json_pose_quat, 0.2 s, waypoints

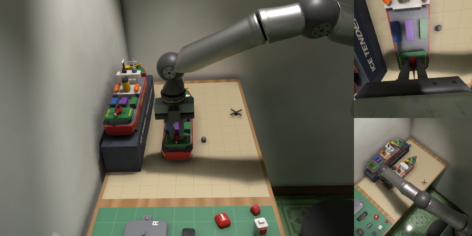R 717 92 85, -1 -1 -100, -100 0 1, 17. Camera 660 850 649, 6 -83 -55, -100 -3 -6
{"arm": {"position": [0.717, 0.092, 0.085], "rotation": [0.007, 0.706, -0.708, 0.000], "gripper": 0.017}}

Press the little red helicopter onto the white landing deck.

{"arm": {"position": [0.717, 0.092, 0.088], "gripper": 0.028}}
